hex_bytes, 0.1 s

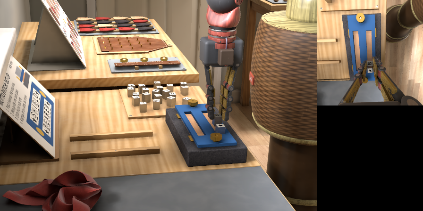R 149 468 1185, 0 100 1, 98 0 19, 18. Camera 555, 1 36 93, 100 -1 0

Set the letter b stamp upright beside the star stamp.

8007FA80C7F37FD7FEE78
